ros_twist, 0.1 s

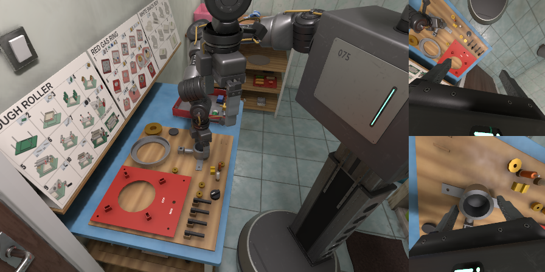R 401 -331 57, 0 0 -100, -5 100 0, 88. L 455 -48 487, 0 0 -100, 0 100 0, 110. Base. Camera 621 331 779, -24 -69 -69, -94 33 0

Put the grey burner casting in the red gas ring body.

right_twist: {linear: {x: 0.006, y: 0.000, z: -0.033}, angular: {x: 0.00, y: 0.00, z: 0.00}}
right_gripper: {position: 0.088}
left_twist: {linear: {x: 0.000, y: 0.000, z: 0.000}, angular: {x: 0.00, y: 0.00, z: 0.00}}
left_gripper: {position: 0.110}
cmd_vel: {linear: {x: 0.000, y: 0.000}, angular: {z: 0.00}}
